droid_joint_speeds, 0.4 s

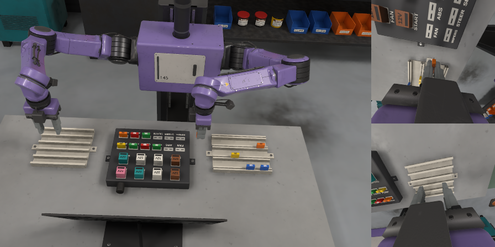R joints 140 68 56 92 -26 -129 66, 481 -414 148, 0 0 -100, 2 -100 0, 46. L joints 120 36 79 109 -29 -110 17, 427 91 106, 0 1 -100, -100 -2 0, 8. Torso joints 627. Base. Camera 1230 15 1030, -68 2 -74, -3 100 5

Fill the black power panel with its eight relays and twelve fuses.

[0.00, 0.00, 0.00, 0.00, 0.00, 0.00, 0.00, 0.51, -0.02, -0.69, 0.07, -0.38, 0.02, 0.15, 0.22, 1.00, -0.001, 0.000, 0.000, 0.000]
